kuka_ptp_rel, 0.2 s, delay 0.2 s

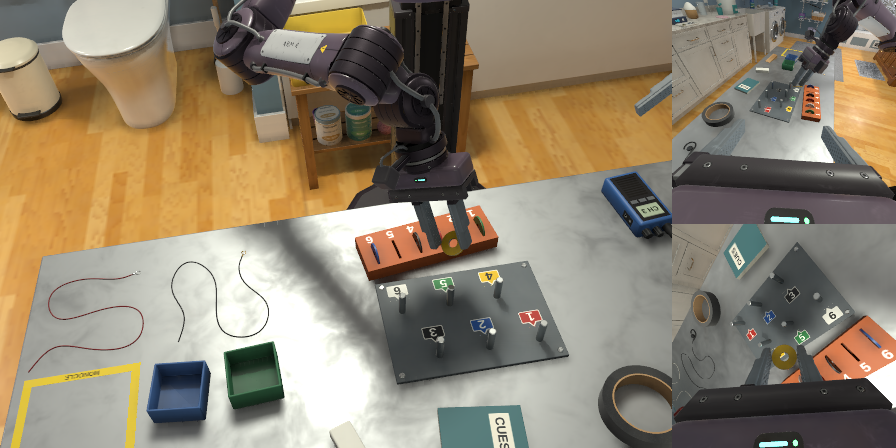R joints 63 27 -49 82 -83 -33 -22, 619 -89 96, 38 24 -89, -44 -80 -41, 36. L joints 55 65 -42 92 -61 31 -130, 569 213 211, 29 -83 -47, -94 -33 0, 110. Torso joints 722. Camera 1198 -235 787, -67 -1 -74, 7 100 -7

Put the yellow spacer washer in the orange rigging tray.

R: PTP_REL {A1 2.25, A2 2.60, A3 -2.87, A4 -1.11, A5 0.36, A6 7.58, A7 5.80}
R: GRIP(33.4)
